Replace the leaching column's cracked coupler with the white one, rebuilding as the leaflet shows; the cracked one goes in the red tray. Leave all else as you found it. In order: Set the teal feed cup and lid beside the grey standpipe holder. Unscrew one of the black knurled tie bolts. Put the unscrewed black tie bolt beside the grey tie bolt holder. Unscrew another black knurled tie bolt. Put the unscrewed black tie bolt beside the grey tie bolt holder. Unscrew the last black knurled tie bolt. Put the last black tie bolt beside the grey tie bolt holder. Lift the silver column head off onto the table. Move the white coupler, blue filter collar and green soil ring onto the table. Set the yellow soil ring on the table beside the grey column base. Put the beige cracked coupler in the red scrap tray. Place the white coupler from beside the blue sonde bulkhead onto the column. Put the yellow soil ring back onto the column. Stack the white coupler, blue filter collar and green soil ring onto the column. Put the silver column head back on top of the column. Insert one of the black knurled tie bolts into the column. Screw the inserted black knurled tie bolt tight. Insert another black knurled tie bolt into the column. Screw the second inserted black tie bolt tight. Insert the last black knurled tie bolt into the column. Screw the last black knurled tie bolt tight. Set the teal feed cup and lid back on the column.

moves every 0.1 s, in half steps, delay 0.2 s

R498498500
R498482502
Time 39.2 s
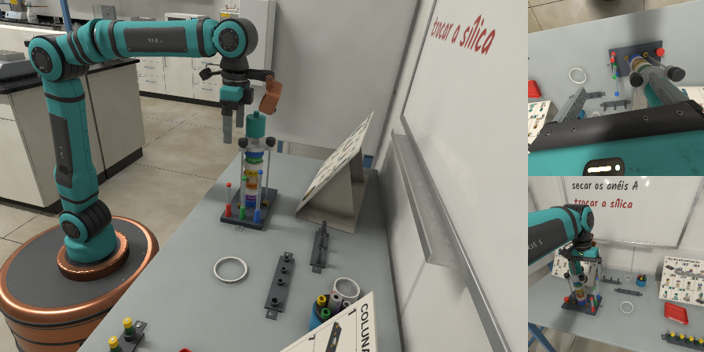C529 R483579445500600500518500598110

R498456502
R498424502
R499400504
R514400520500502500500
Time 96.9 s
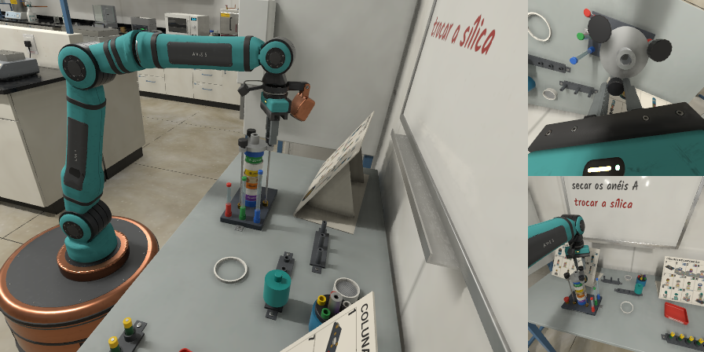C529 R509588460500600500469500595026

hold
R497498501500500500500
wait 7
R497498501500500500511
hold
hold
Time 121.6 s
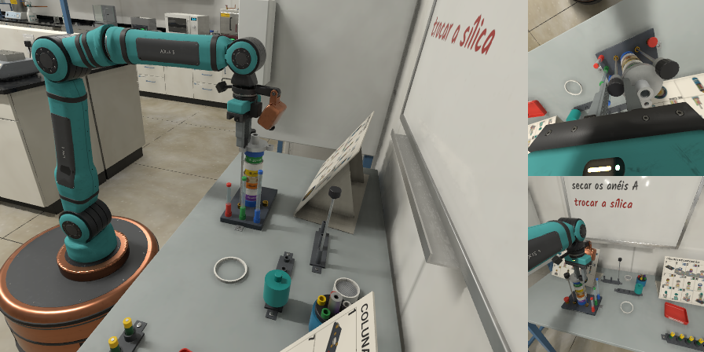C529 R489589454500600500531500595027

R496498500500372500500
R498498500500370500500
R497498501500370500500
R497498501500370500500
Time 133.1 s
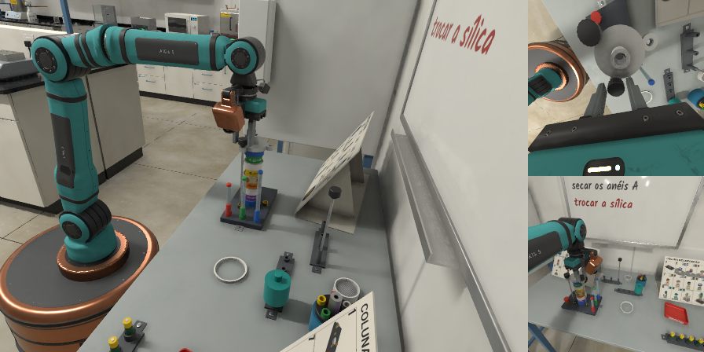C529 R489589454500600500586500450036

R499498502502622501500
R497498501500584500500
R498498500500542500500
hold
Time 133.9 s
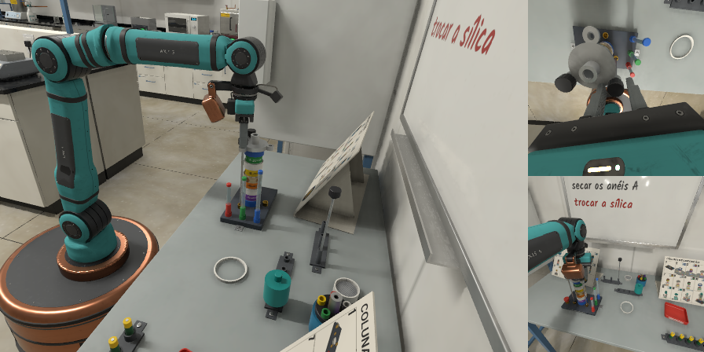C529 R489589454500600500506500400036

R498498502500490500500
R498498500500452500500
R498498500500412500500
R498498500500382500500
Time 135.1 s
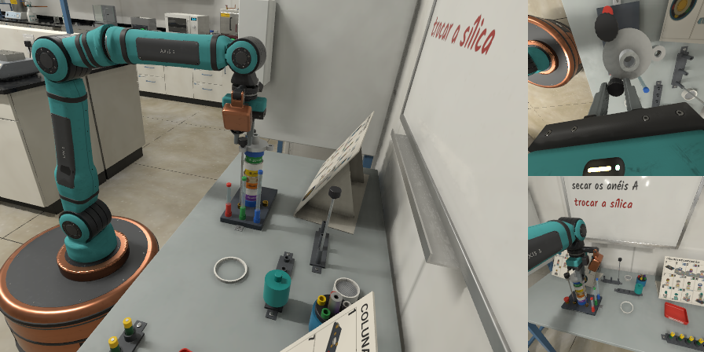C529 R489589454500600500600500494026

R497498501500370500500
R497498501500370500500
R497498500500370500500
R496498501500372500500
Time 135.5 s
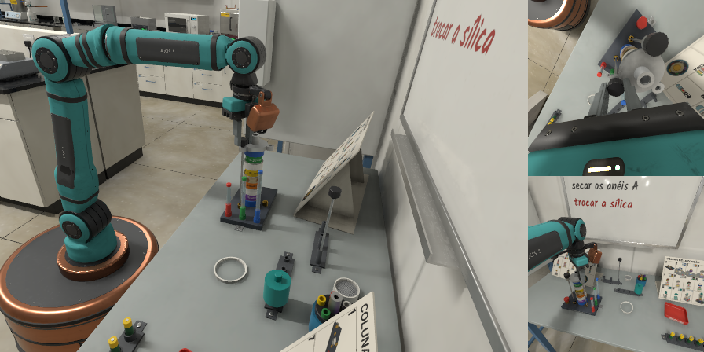C529 R489589454500600500573500569026

R496498500500372500500
R496498501500372500500
R496498500500370500500
R496498499500370500500
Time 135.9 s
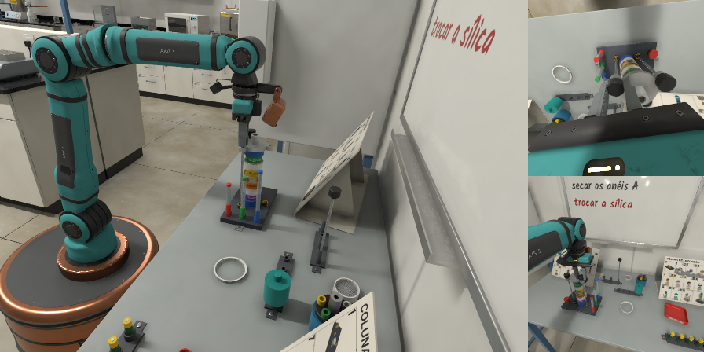C529 R489589454500600500501500600026

R496498500500370500500
R496498499500370500500
R497498500500370500500
R497498499500372500500
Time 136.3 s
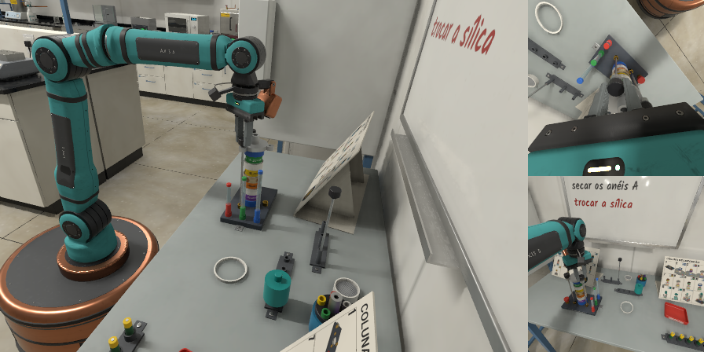C529 R489589454500600500428500570026

R497498499500372500500
R498498498500372500500
R498498500500370500500
R498498500500370500500
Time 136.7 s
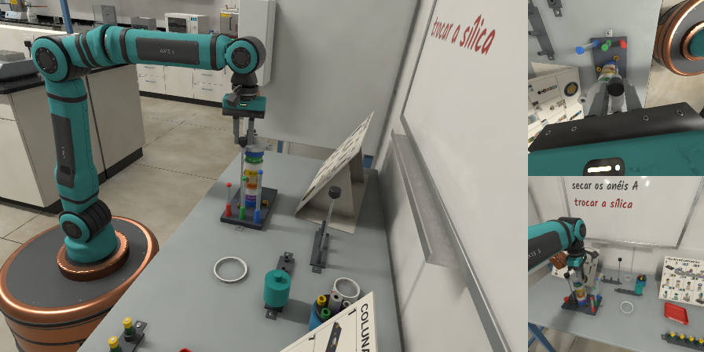C529 R489589454500600500400500497026

R498498499500378500500
R498498499500416500500
R497498500500458500500
hold
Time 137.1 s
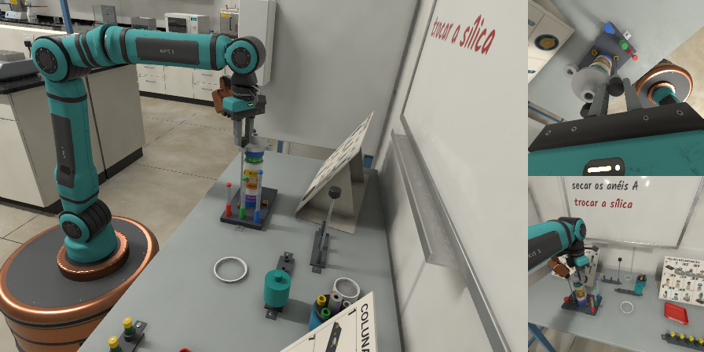C529 R489589454500600500433500426026

hold
hold
R497498499500502500510
R497498499500510500500
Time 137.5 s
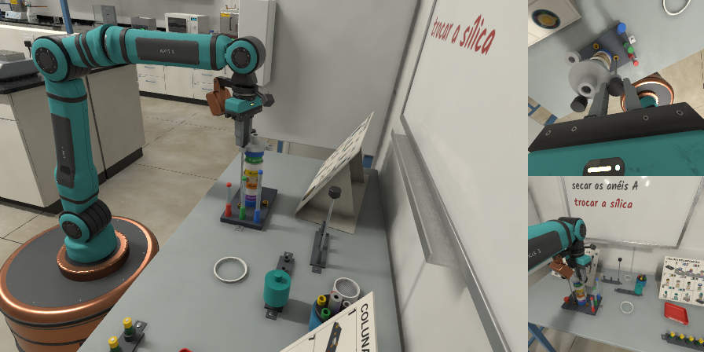C529 R489589454500600500448500415026

R497498499500548500500
R498498501500588500500
R498498501500618500500
R499498501500628500500
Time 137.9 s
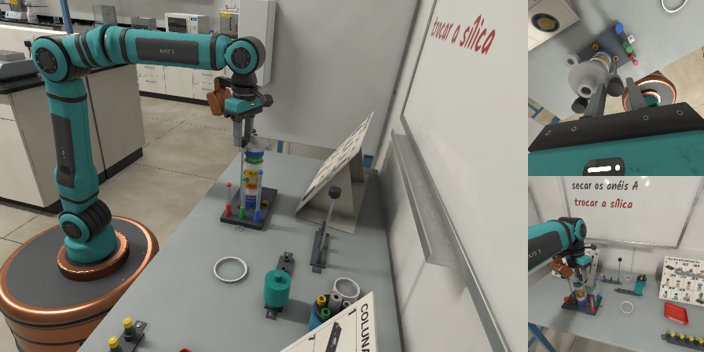C529 R489589454500600500440500420036

R497498501500630500500
R497496501500630500500
R498496500500628498500
R498498500500628498500
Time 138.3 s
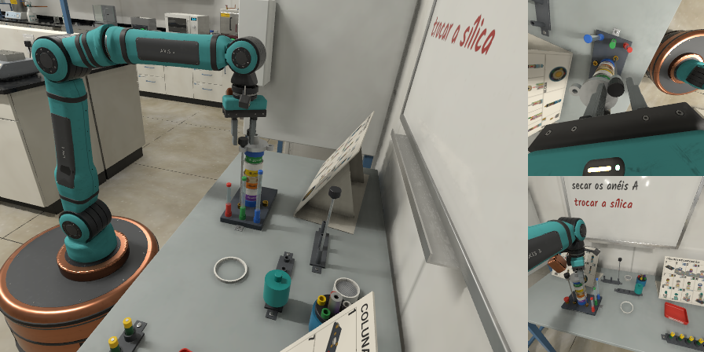C529 R489589454500600500401500483036

R498498500500630500500
R498498501500630500500
R498498501500630500500
R499498501500628500500
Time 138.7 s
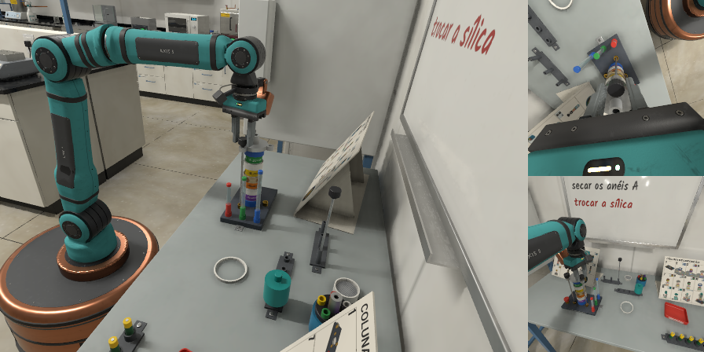C529 R489589454500600500420500560036

R497498501500628500500
R497498501500628500500
R498498502498630500500
R498496502498630500500
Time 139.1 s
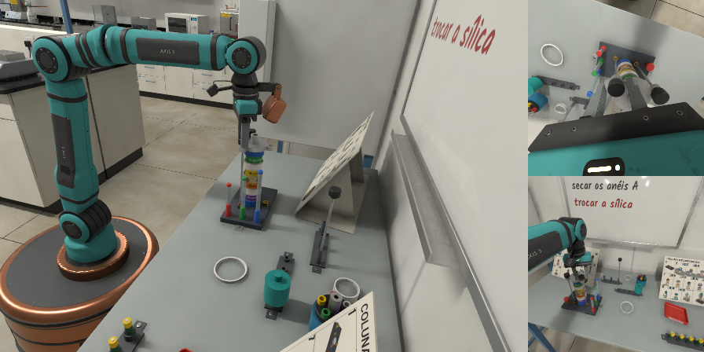C529 R489589454500600500487499599036

R498496501499630498500
R498498501499630498500
R497498500500630500500
R497498500500628500500
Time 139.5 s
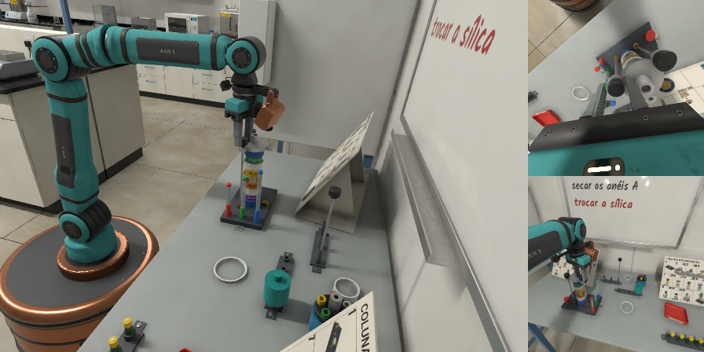C529 R489589454500600500563500577036

R498498499500628500500
R498498501500628500500
R498498502500630500500
R498498502500630500500
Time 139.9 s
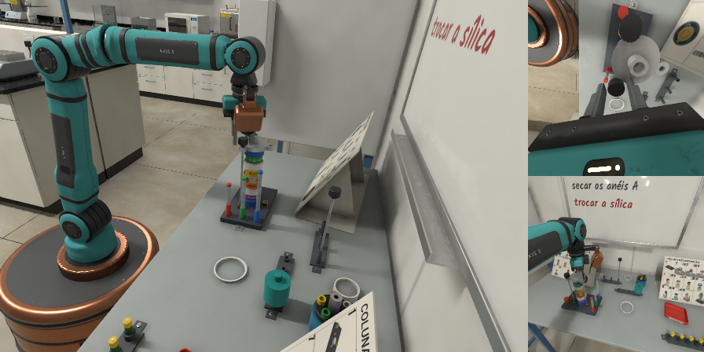C529 R489589454500600500600500508036

R498496501500630500500
R498498501501628502500
R499498501501628501500
R499498502502622501500
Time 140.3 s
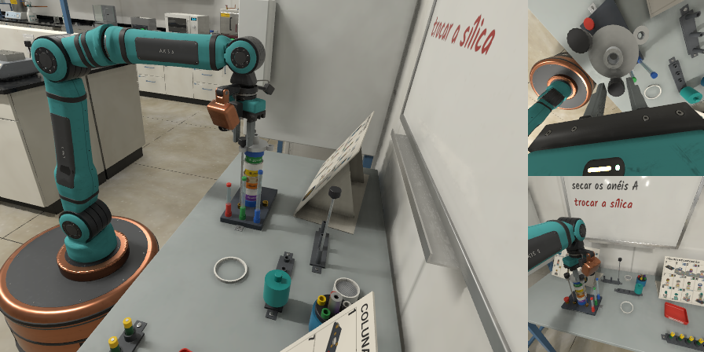C529 R489589454501600500574499433036

R498496499500586500500
hold
R498498500
hold
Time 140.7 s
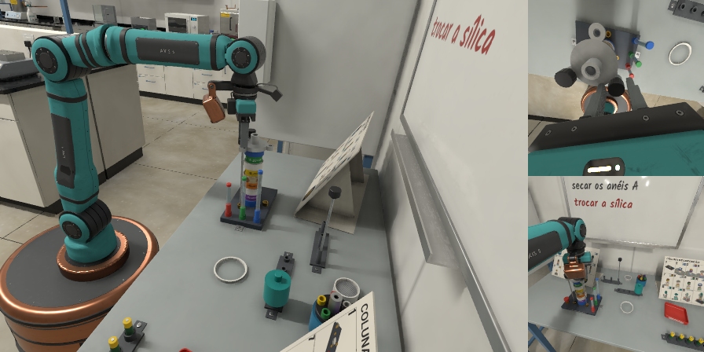C529 R489589454500600500511500401036

hold
R498498502500498500482
R498498500500492500500
R498498500500456500500
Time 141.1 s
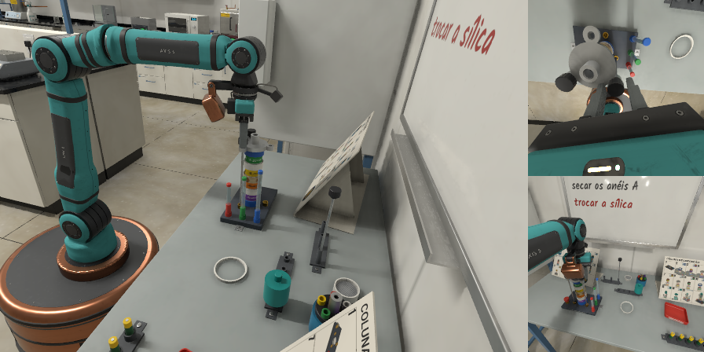C529 R489589454500600500506500400036

R498498500500418500500
R498498500500390500500
R498498501500382500500
R497498501500380500500
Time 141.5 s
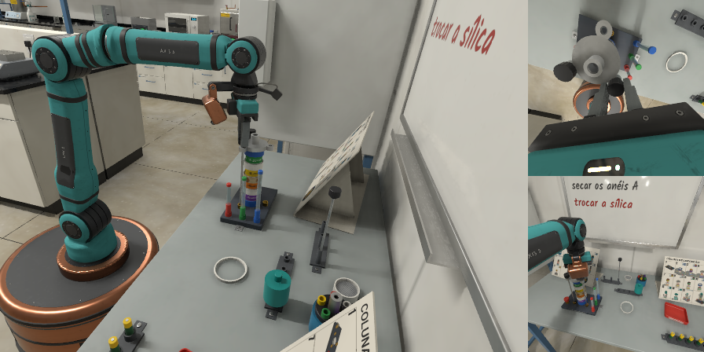C529 R489589454500600500537500407027

R497498500500380500500
R497498500500380500500
R498498501500380500500
R498498501500380500500
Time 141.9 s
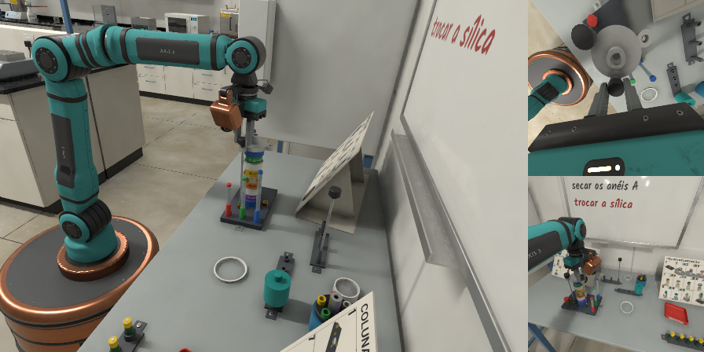C529 R489589454500600500590500457027

R498498500500380500500
R498498500500380500500
R498498502500380500500
R497498501500380500500
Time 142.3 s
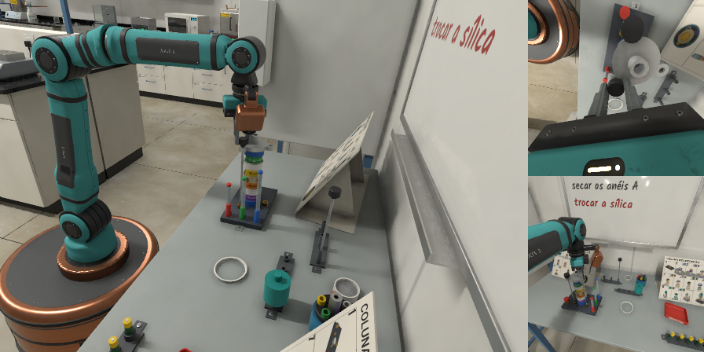C529 R489589454500600500595500530027

R497498501500380500500
R497498500500380500500
R496498501500380500500
R496498500500380500500
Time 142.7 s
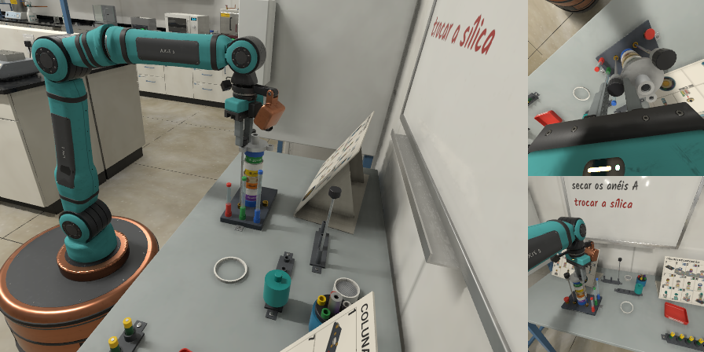C529 R489589454500600500549500587027

R498498500500386500500
R498498500500422500500
R498498500500462500500
hold
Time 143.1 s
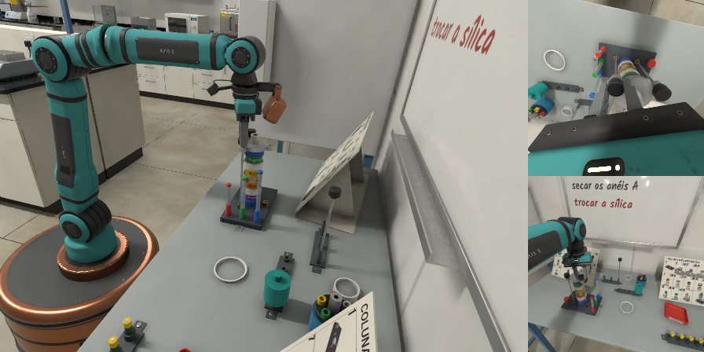C529 R489588454500600500479500598027

hold
R497498501500500500500
R497498501500500500510
hold
hold
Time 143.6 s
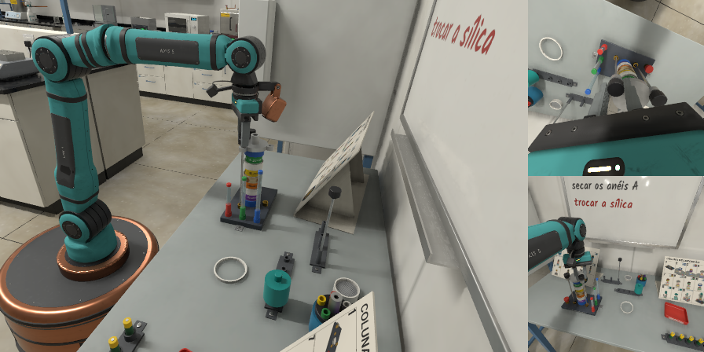C529 R489589454500600500470500595027

hold
R497498501501506498500
R497498501502532482500
R498496501500562465500
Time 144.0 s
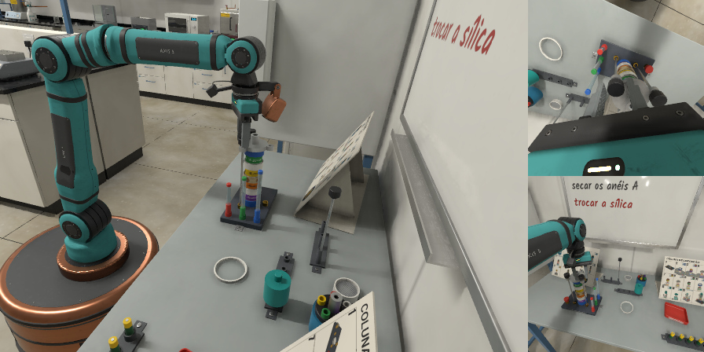C529 R489589454500600500470500595037

R496494501501580455500
R496494501500580454500
R500498500500556468500
R500498500
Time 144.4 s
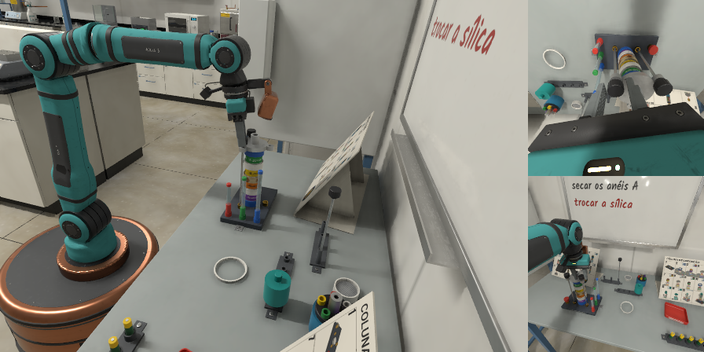C529 R489588454519598497506502600037

hold
hold
hold
hold
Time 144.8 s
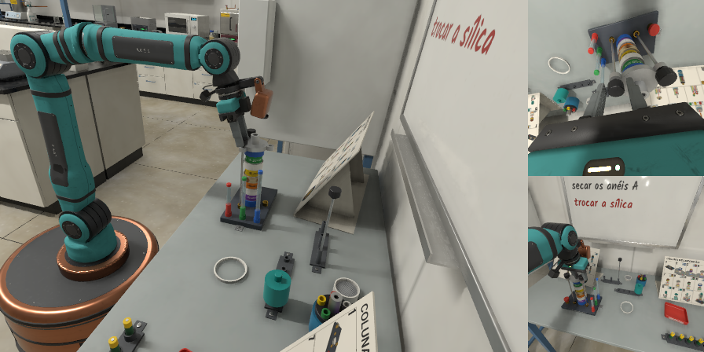C529 R489588454528596493524500597037

hold
R498496500
R496496501500500500483
hold
hold
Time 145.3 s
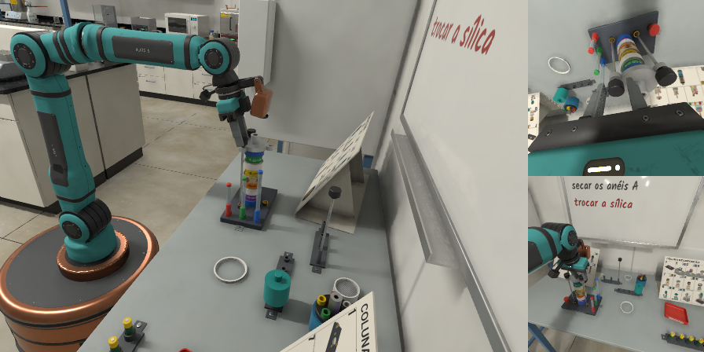C529 R489588454528596493524500597035

hold
R498496500500498500492
R498496500500486500500
R498494500500474500500
R498494500502464500500
R498494500502462500500
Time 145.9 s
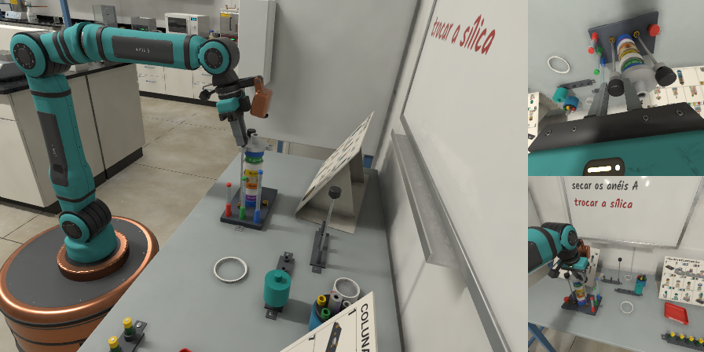C529 R489588454529596493522500598027

R498494500500474500500
hold
hold
R498498502
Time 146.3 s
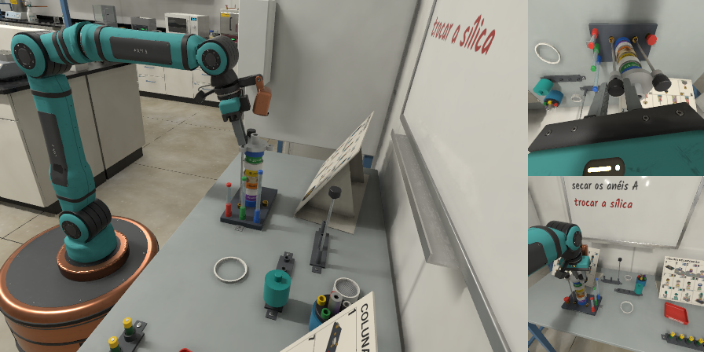C529 R489587454529596500501500600027

hold
R498494500
R498470500
R498442500
R496418502
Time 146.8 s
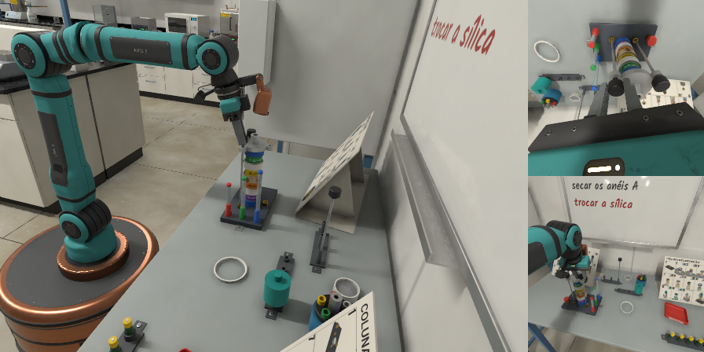C529 R489587454529596500500500600027

R496408502
R498402500
R498402500
R498402500
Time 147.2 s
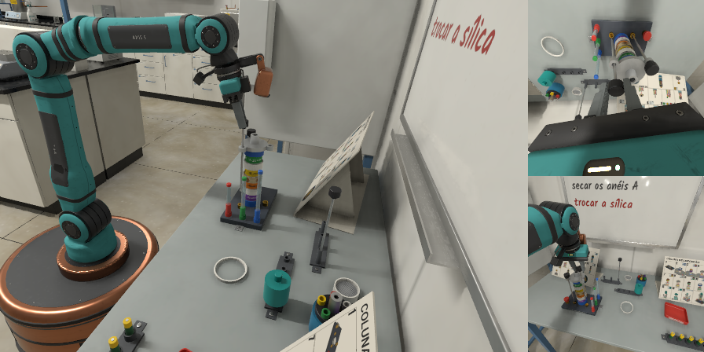C529 R489573454529596500500500600027

R498402502
R498402500
R498402500
R498400500
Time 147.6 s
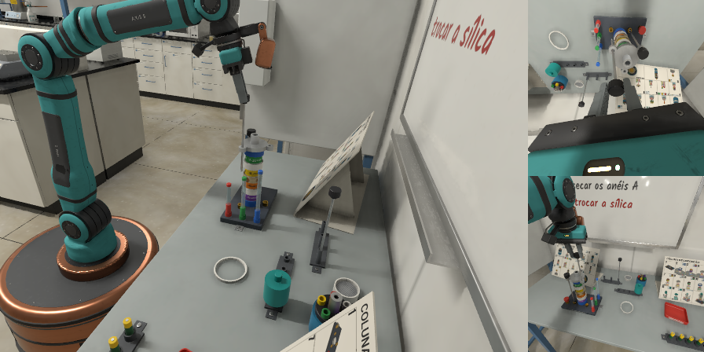C529 R489556454529596500500500600027

R498402500
R500404500
R506412494
R534456478500504500500
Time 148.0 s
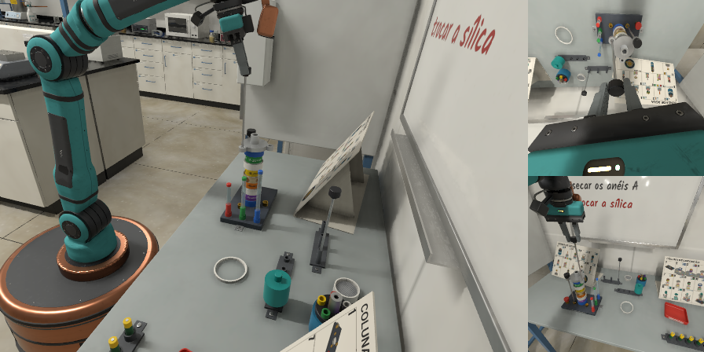C529 R489538454529596500500500600027

R562506458500510500500
R586550446500516500500
R591566440500516500500
R589570442500516498500
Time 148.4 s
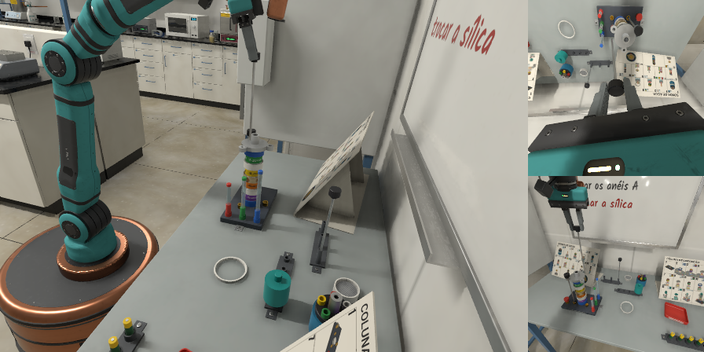C529 R496532449529596499503500600027

R588570441500516498500
R589570441500516498500
R589570440500516500500
R590570440498516500500
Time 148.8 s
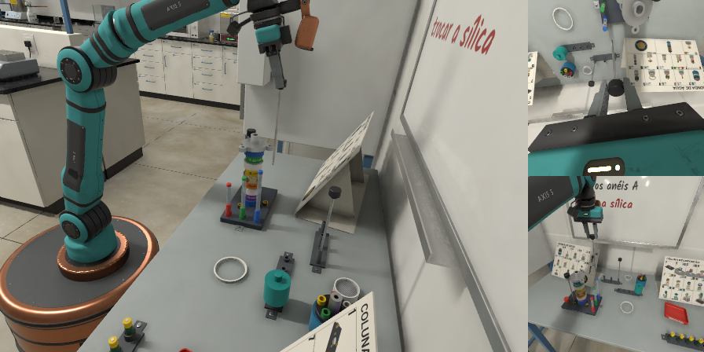C529 R513545438529596496514500599027

R589570442498516500500
R588570441498516498500
R587568443500516498500
R587572443500516498500
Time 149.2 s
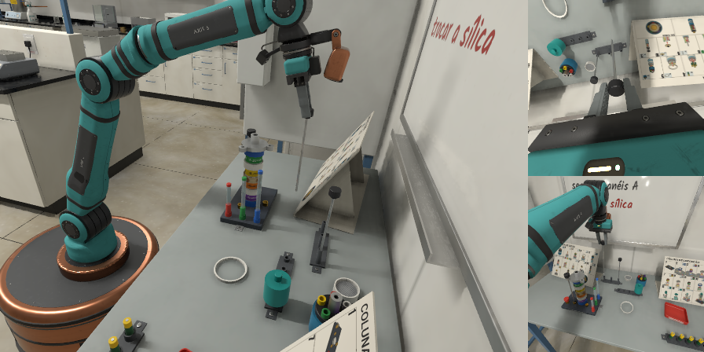C529 R529558427528596493524500597027

R581574448500516500500
R556574464
R526562483
R503538497
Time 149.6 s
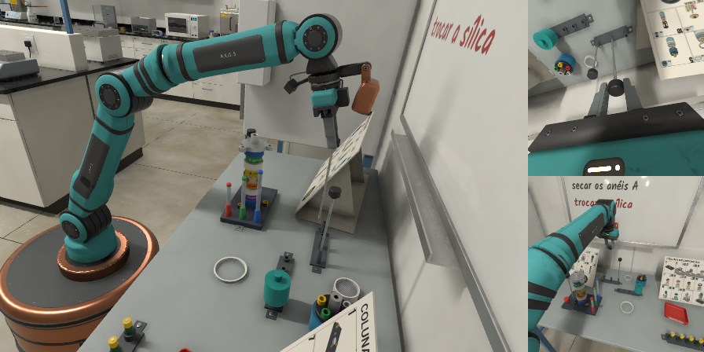C529 R545572417527596490533500594027

hold
R499502503
hold
hold
